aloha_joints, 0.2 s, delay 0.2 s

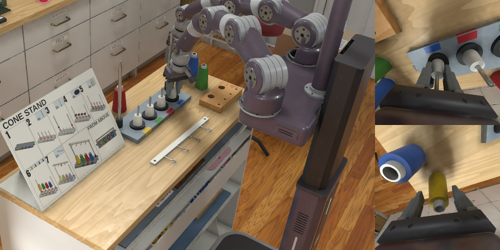R joints 10 82 9 33 0 45 0, 651 -295 58, 18 -3 -98, 18 98 0, 70. L joints -31 65 24 53 -1 26 2, 523 -88 38, 17 -9 -98, 50 86 0, 31. Torso joints 875. Base. Camera -371 1495 1188, 37 -72 -59, -85 -51 9
[-0.542, 1.137, 0.424, 0.929, -0.016, 0.460, 0.029, 0.33, 0.178, 1.433, 0.157, 0.578, 0.004, 0.794, 0.001, 0.75, 0.875, 0.000, 0.000, 0.000]

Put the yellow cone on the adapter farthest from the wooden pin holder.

[-0.542, 1.146, 0.421, 0.922, -0.014, 0.463, 0.027, 0.29, 0.178, 1.452, 0.142, 0.561, 0.005, 0.806, 0.001, 0.43, 0.875, 0.000, 0.000, 0.000]
